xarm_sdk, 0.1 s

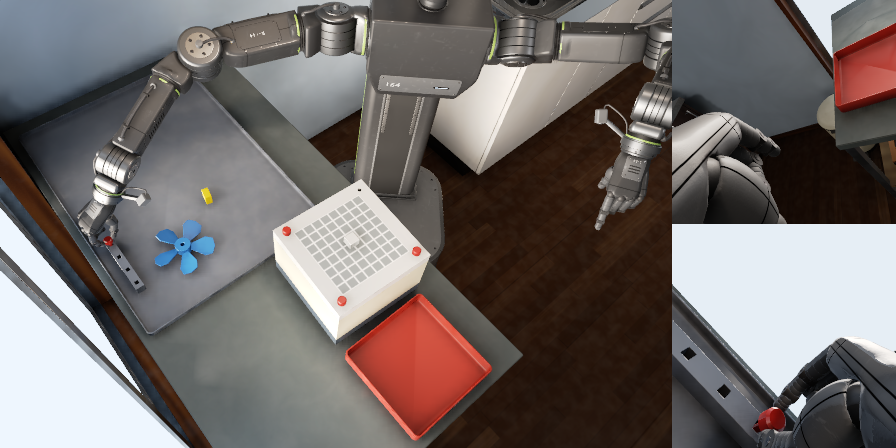R 517 -687 51, 0 -1 -100, 76 -65 1, 8, tips 12 25 104, 13 54 105, 5 38 53, -9 36 47, -18 35 43. L 503 320 290, 0 0 -100, -97 26 0, 61, tips 13 11 103, 13 -89 104, 5 -36 63, -8 -33 56, -18 -33 50. Base. Camera 1111 -197 1138, -53 1 -85, -5 100 5
right.set_servo_cartesian([517.4, -687.3, 51.2, 179.7, 0.4, 49.8])
right.set_gripper_position(83)
right.move_thumb(12.3, 25.1, 104.2)
right.move_index(13.0, 53.6, 105.1)
right.move_middle(5.1, 37.5, 52.8)
right.move_ring(-8.9, 36.2, 46.6)
right.move_little(-18.3, 34.7, 43.1)
left.set_servo_cartesian([502.6, 319.9, 289.9, -179.9, 0.0, -105.0])
left.set_gripper_position(640)
left.move_thumb(12.7, 10.6, 103.2)
left.move_index(13.1, -88.9, 103.9)
left.move_middle(4.8, -36.4, 62.8)
left.move_ring(-8.5, -33.4, 55.6)
left.move_little(-17.7, -33.2, 50.2)
base.move(0.0, 0.0, 0.0)

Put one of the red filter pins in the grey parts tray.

right.set_servo_cartesian([517.7, -687.5, 58.3, 179.6, 0.4, 49.8])
right.set_gripper_position(113)
right.move_thumb(12.3, 23.2, 104.2)
right.move_index(13.1, 56.1, 105.1)
right.move_middle(5.0, 37.1, 53.4)
right.move_ring(-9.0, 36.4, 46.2)
right.move_little(-18.0, 34.7, 43.2)
left.set_servo_cartesian([502.3, 319.8, 290.1, -179.9, -0.1, -105.0])
left.move_thumb(12.6, 10.3, 103.3)
left.move_index(13.2, -89.1, 104.2)
left.move_middle(4.8, -36.4, 62.7)
left.move_ring(-8.5, -33.5, 55.3)
left.move_little(-18.1, -32.8, 50.9)
base.move(0.0, -0.1, 0.0)
